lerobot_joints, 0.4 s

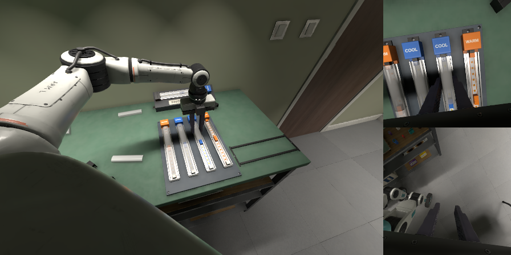R joints 113 102 -96 135 -82 104 30, 259 -400 152, 0 0 -100, 8 -100 0, 38. L joints 91 40 -102 84 93 -78 88, 528 237 37, 0 -1 -100, 71 -71 0, 28. Torso joints 388. Base. Head 30 46. Camera 140 40 498, 60 35 -72, 50 -87 0
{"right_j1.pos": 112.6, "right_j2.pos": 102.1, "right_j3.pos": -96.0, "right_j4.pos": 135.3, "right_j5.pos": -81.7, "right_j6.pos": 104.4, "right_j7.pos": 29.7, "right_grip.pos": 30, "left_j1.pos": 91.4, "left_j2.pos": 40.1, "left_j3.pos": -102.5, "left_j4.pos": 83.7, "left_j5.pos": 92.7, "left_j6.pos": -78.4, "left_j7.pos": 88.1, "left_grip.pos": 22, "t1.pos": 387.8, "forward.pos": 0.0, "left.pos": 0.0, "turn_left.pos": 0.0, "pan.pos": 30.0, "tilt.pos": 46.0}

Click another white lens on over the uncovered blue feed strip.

{"right_j1.pos": 112.5, "right_j2.pos": 101.5, "right_j3.pos": -96.2, "right_j4.pos": 135.0, "right_j5.pos": -81.7, "right_j6.pos": 104.3, "right_j7.pos": 30.0, "right_grip.pos": 30, "left_j1.pos": 90.1, "left_j2.pos": 39.4, "left_j3.pos": -102.7, "left_j4.pos": 82.5, "left_j5.pos": 92.0, "left_j6.pos": -77.4, "left_j7.pos": 87.9, "left_grip.pos": 0, "t1.pos": 387.6, "forward.pos": 0.0, "left.pos": 0.0, "turn_left.pos": 0.0, "pan.pos": 30.0, "tilt.pos": 46.0}
